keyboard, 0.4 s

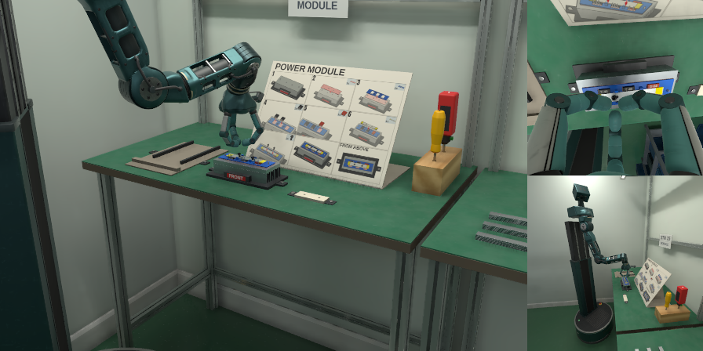R -70 422 1382, 2 100 -7, 37 -7 -93, 12, tips 0 -14 137, 12 7 136, -13 7 136. Base. Camera 1303, 0 34 94, 100 1 0

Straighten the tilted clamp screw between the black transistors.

> a1 f1 w1 k4 e3 l3
